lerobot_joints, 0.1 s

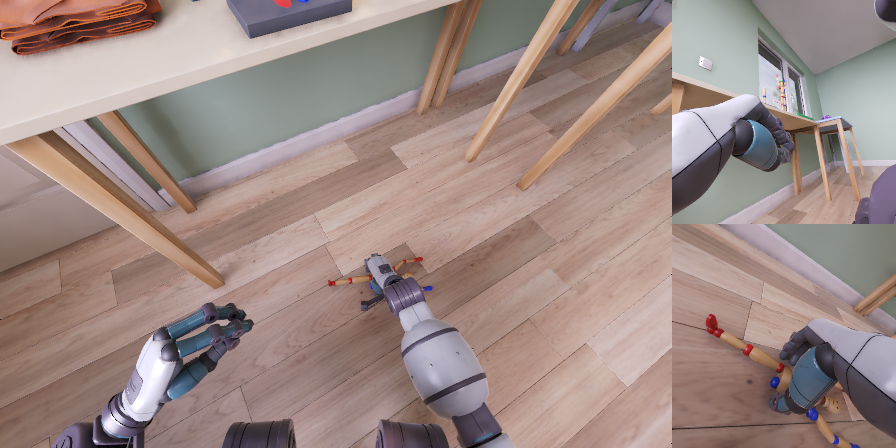R joints 34 13 -19 95 -1 -42 16, 605 -128 28, 0 0 -100, 99 16 0, 66, tips 21 15 153, 33 101 155, 9 101 154. L joints -10 11 15 136 136 -46 -93, 391 158 477, 56 -74 -37, -53 3 -85, 0, tips 21 -52 153, 34 -64 154, 9 -66 154. Torso joints 44. Base. Camera 326 0 945, 47 0 -88, 1 -100 0
{"right_j1.pos": 34.5, "right_j2.pos": 13.2, "right_j3.pos": -19.0, "right_j4.pos": 94.8, "right_j5.pos": -1.3, "right_j6.pos": -42.1, "right_j7.pos": 15.6, "right_grip.pos": 55, "right_thumb_x.pos": 21.4, "right_thumb_y.pos": 14.8, "right_thumb_z.pos": 153.3, "right_index_x.pos": 33.4, "right_index_y.pos": 101.1, "right_index_z.pos": 154.6, "right_middle_x.pos": 8.8, "right_middle_y.pos": 101.0, "right_middle_z.pos": 154.5, "left_j1.pos": -9.9, "left_j2.pos": 10.6, "left_j3.pos": 15.1, "left_j4.pos": 136.2, "left_j5.pos": 136.0, "left_j6.pos": -46.4, "left_j7.pos": -93.5, "left_grip.pos": 0, "left_thumb_x.pos": 21.1, "left_thumb_y.pos": -51.6, "left_thumb_z.pos": 152.6, "left_index_x.pos": 34.0, "left_index_y.pos": -63.8, "left_index_z.pos": 154.3, "left_middle_x.pos": 8.7, "left_middle_y.pos": -65.6, "left_middle_z.pos": 154.2, "t1.pos": 44.1, "forward.pos": 0.0, "left.pos": 0.0, "turn_left.pos": 0.0}

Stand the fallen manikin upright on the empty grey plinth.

{"right_j1.pos": 34.5, "right_j2.pos": 13.1, "right_j3.pos": -19.0, "right_j4.pos": 94.5, "right_j5.pos": -1.3, "right_j6.pos": -41.8, "right_j7.pos": 15.6, "right_grip.pos": 55, "right_thumb_x.pos": 21.6, "right_thumb_y.pos": 14.2, "right_thumb_z.pos": 153.2, "right_index_x.pos": 33.4, "right_index_y.pos": 100.8, "right_index_z.pos": 154.6, "right_middle_x.pos": 8.9, "right_middle_y.pos": 100.8, "right_middle_z.pos": 154.4, "left_j1.pos": -9.9, "left_j2.pos": 10.6, "left_j3.pos": 15.1, "left_j4.pos": 136.2, "left_j5.pos": 136.0, "left_j6.pos": -46.4, "left_j7.pos": -93.5, "left_grip.pos": 0, "left_thumb_x.pos": 22.0, "left_thumb_y.pos": -53.1, "left_thumb_z.pos": 152.2, "left_index_x.pos": 33.4, "left_index_y.pos": -62.0, "left_index_z.pos": 153.7, "left_middle_x.pos": 8.1, "left_middle_y.pos": -64.9, "left_middle_z.pos": 153.6, "t1.pos": 44.1, "forward.pos": 0.1, "left.pos": 0.0, "turn_left.pos": 0.0}
